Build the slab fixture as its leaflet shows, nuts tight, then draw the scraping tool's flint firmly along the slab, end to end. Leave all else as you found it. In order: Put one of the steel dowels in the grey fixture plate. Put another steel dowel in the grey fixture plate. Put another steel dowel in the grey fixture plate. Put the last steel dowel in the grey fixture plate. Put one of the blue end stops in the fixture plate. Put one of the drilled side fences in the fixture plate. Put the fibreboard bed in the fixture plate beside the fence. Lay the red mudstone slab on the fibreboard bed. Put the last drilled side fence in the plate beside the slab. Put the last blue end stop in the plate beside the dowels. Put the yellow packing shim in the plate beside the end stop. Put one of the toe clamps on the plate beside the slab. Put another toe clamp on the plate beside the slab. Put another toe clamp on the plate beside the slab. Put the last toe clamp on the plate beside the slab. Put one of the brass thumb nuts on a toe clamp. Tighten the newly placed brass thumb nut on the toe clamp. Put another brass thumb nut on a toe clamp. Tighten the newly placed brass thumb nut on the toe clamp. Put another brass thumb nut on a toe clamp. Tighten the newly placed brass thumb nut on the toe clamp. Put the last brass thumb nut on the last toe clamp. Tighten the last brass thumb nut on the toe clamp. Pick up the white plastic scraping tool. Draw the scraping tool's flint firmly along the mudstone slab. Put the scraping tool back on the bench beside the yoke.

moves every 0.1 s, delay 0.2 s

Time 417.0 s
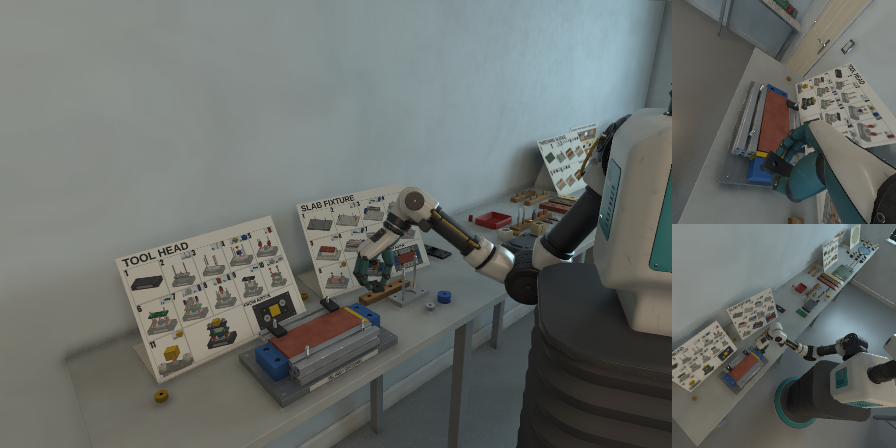C520 R519625489499600499407499465024t515526624i524565625m506565625r490543555l478542550e602610463

R478501474500483500500
R482505478500485500500
R490504486500491500500
hold
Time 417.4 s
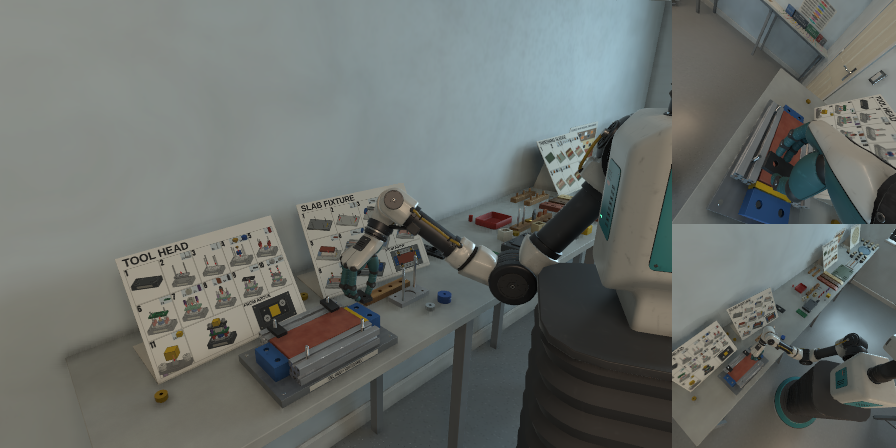C520 R510625477499600498419498442024t515526624i524565625m506565625r490543555l478542550e591606457

hold
hold
hold
R503506496500502501500
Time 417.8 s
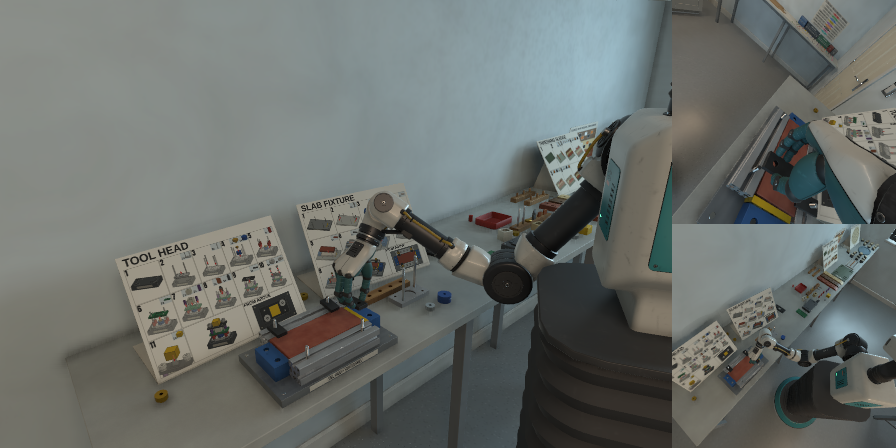C520 R507627474499600498424498435024t515526624i524565625m506565625r490543555l478542550e588605455

R505513494500503501500
R506516494
R503511497
R501506498
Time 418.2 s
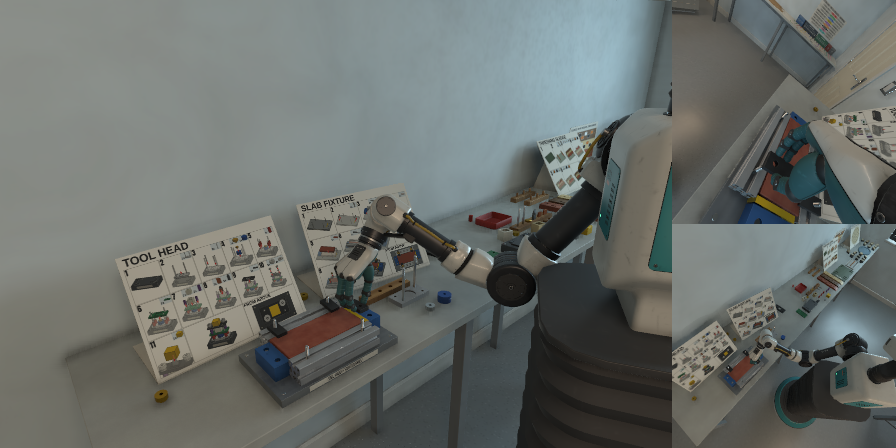C520 R508630473499600498422497437024t515526624i524565625m506565625r490543555l478542550e590606454

hold
hold
R501498499t501513497i500497500m499492497
hold
